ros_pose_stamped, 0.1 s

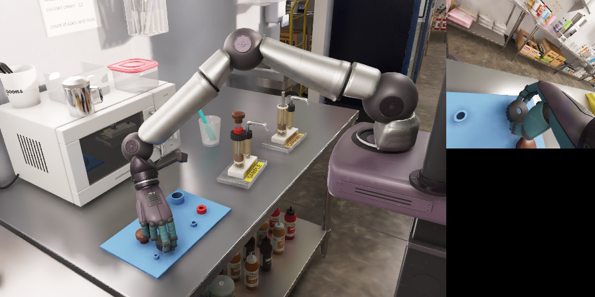R 479 338 37, 0 0 -100, -81 59 0, 43, tips 15 16 124, 24 75 125, 6 74 125, -10 40 61, -21 40 55. Base. Camera -24 889 660, 45 -76 -46, -87 -50 -3
pose: {position: {x: 0.4789, y: 0.3375, z: 0.0365}, orientation: {x: 0.453, y: -0.892, z: -0.002, w: 0.001}}
gripper: {position: 0.0432}
thumb: {thumb_x: 0.0150, thumb_y: 0.0163, thumb_z: 0.1243}
index: {index_x: 0.0236, index_y: 0.0748, index_z: 0.1250}
middle: {middle_x: 0.0057, middle_y: 0.0742, middle_z: 0.1248}
ring: {ring_x: -0.0098, ring_y: 0.0403, ring_z: 0.0608}
little: {little_x: -0.0209, little_y: 0.0399, little_z: 0.0549}
base: {forward: 0.0000, left: 0.0000, turn_left: 0.000}

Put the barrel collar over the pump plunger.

pose: {position: {x: 0.4785, y: 0.3368, z: 0.0606}, orientation: {x: 0.453, y: -0.892, z: -0.002, w: 0.000}}
gripper: {position: 0.0284}
thumb: {thumb_x: 0.0161, thumb_y: 0.0345, thumb_z: 0.1212}
index: {index_x: 0.0228, index_y: 0.0656, index_z: 0.1232}
middle: {middle_x: 0.0055, middle_y: 0.0652, middle_z: 0.1222}
ring: {ring_x: -0.0099, ring_y: 0.0404, ring_z: 0.0585}
little: {little_x: -0.0210, little_y: 0.0397, little_z: 0.0534}
base: {forward: 0.0000, left: 0.0001, turn_left: 0.000}
